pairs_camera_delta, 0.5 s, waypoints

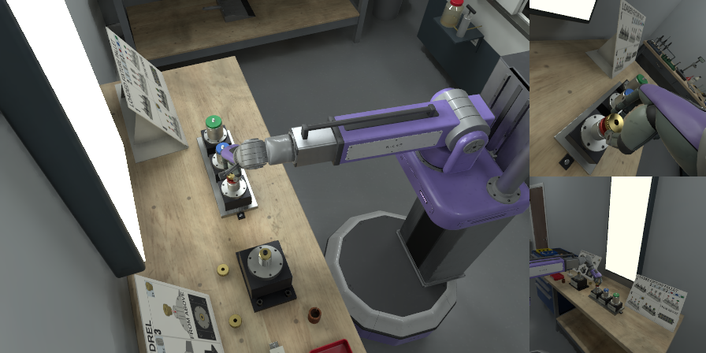R -98 -11 1345, -1 59 81, -51 -70 50, 29, tips 16 24 122, 24 68 123, 6 69 123, -8 29 64, -17 31 56. Base. Camera 2092, 0 -58 -82

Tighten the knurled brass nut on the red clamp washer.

position x=+1 y=-1 z=+1 rotation rx=+0.4 ry=+12.5 rz=+16.7 grip=+3 thumb thumb_x=+0 thumb_y=-1 thumb_z=+0 index index_x=+0 index_y=+2 index_z=+0 middle middle_x=+0 middle_y=+2 middle_z=+0 little little_x=+1 little_y=+0 little_z=+1 | base forward=+0 left=+0 turn_left=+0.0
